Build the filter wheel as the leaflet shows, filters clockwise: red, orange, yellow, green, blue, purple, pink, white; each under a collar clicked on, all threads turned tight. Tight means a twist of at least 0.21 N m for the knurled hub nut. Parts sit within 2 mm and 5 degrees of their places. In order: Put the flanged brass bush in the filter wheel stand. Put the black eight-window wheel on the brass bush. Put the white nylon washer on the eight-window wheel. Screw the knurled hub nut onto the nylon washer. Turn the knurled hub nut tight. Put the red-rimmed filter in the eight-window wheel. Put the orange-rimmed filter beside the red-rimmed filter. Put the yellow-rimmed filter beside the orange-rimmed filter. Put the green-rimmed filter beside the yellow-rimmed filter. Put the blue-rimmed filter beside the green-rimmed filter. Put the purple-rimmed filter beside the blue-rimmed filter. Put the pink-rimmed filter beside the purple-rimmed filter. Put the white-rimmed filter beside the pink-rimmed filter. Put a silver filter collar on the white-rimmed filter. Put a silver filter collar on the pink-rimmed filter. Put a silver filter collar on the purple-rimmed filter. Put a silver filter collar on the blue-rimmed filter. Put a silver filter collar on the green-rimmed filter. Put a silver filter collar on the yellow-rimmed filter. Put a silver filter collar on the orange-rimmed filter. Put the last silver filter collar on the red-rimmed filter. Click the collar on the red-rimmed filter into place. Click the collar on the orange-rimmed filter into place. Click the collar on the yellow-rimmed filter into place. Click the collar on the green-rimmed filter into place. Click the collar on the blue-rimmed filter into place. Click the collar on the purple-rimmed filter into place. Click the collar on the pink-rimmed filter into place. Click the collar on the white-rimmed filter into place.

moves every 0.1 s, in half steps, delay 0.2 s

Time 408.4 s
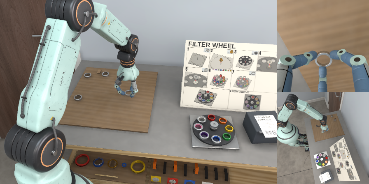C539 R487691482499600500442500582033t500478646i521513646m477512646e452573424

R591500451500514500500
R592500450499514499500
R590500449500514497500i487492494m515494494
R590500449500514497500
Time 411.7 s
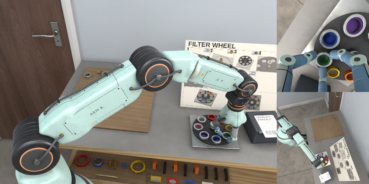C539 R582701426500600500494500600032t500478646i522513646m478512646e506605401

Rt500503499i496498499m504498499
Rt500499500i501500500m499500500
Rt500497500i503502500m497501500
Rt500495500i504502500m496502500
hold
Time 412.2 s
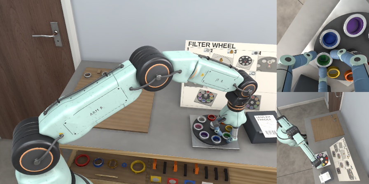C539 R582701426500600500494500600034t500477646i523513647m477513646e506605401

Rt500496500i501501500m499501500
hold
R500498500
R500486500t500499500
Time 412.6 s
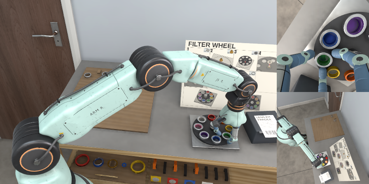C539 R582701426500600500494500600043t500471646i526515647m474515646e506605401

R499470501
R490458504i501500500m499500500
R477454508
R445468521
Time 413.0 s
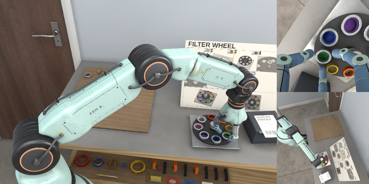C539 R582696426500600500494500600044t500470646i526515647m474515646e505603401

R418486532
R404496540
R402498539
R402500539
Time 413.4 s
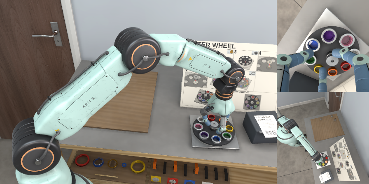C539 R569691432501600500494500600045t500470646i527515647m473515646e497591403

R404500538
R404500538
R404498538
R404500538
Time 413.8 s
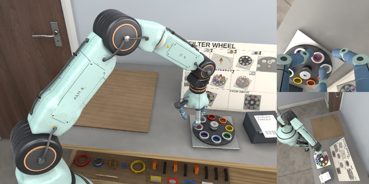C539 R548691441501600500494500600045t500470646i527515647m473515646e484580408

R407500538
R404500538
R404500538
R404500538
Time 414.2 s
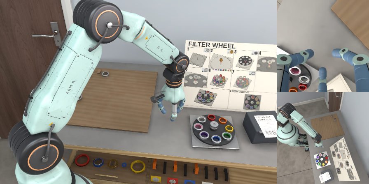C539 R527691449501600500494500600045t500470646i527515647m473515646e472573411

R404500538
R405500539
R402500539
R402498539
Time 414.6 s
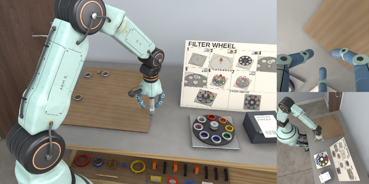C539 R506691458501600500494500600045t500470646i527515647m473515646e461569413

R404500538
R404500538
R405500539
R405500539
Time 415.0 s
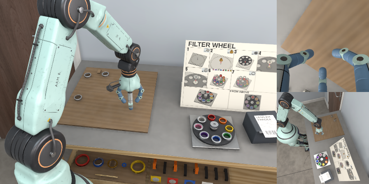C539 R484691466501600500494500600045t500470646i527515647m473515646e451566415

R405500539
R404500538
R404500538
R405500539500500500500
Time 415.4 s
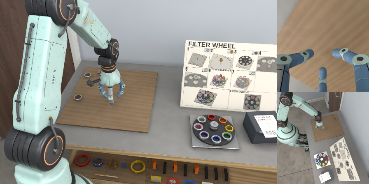C539 R463691475500600500494500600045t500470646i527515647m473515646e443566418

R405500539
R404502538
R407506538
R418508532
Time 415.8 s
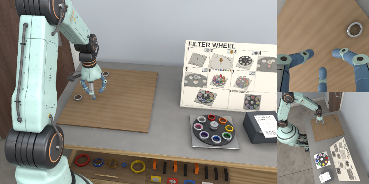C539 R442691484501600500494500600045t500470646i527515647m473515646e434567422

R430510527
R448510521
R467508514
R484504507
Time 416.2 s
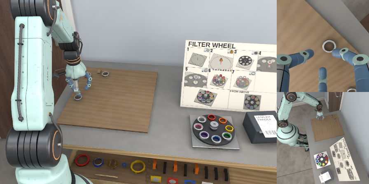C539 R425693491501600500494500600045t500470646i527515647m473515646e427570427

hold
hold
hold
R500530500
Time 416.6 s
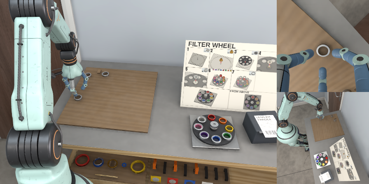C539 R422693492500600500494500600045t500470646i527515647m473515646e425572428

R499558501
R499554501
R500536500
R501516499
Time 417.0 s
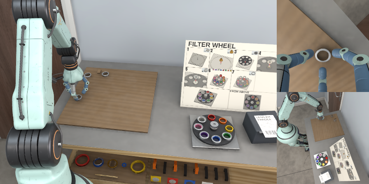C539 R422701492500600500494500600045t500470646i527515647m473515646e425575432

hold
hold
Rt500504500i496498500m504498500
hold
Rt500504500
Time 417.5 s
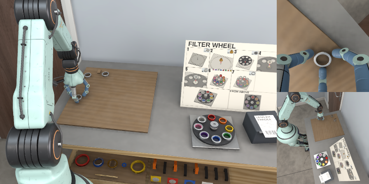C539 R422704492500600500494500600045t500470646i527515646m473515646e425577434

Rt500504500i496498500m504498500
Rt500504500i496498500m504498500
Rt500505500i496498500
Rt500502499i498499499m502499499
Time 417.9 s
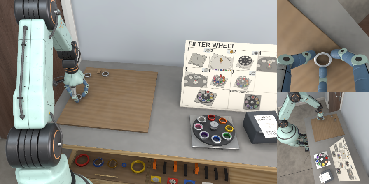C539 R422704492500600500494500600037t500474646i524513646m477513646e425577434

R499504499t500505498i492496497m508496497
Rt500509496i487493494m513492494
Rt500510496i486492494m514492494
hold
Ri488493495
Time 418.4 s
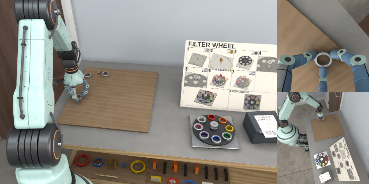C539 R422704492500600500494500600033t500476646i522513646m478513646e425577434

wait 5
R500494500
R500484500
R503464500
R510450496500502500500
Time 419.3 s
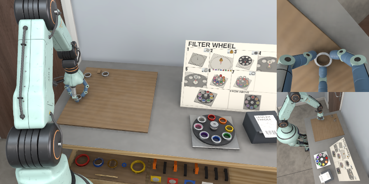C539 R422704492500600500494500600033t500477646i522512646m479512646e425577434

R537446487500512500500
R569454477500520500500
R589474472500522500500
R599492468500522500500
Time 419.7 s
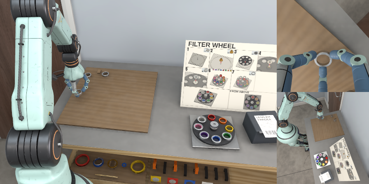C539 R426694491500600500498500600033t500477646i522512646m479512646e427571428

R602500468499522499500
R602500468499522499500
R602500468500524500500
R600500467500524500500
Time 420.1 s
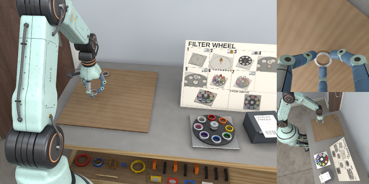C539 R446691484500600500515500599033t500477646i522512646m479512646e435567422

R600500467499524499500
R602500468499522499500
R602500468499522499500
R602500468499524499500t500510496m512492495
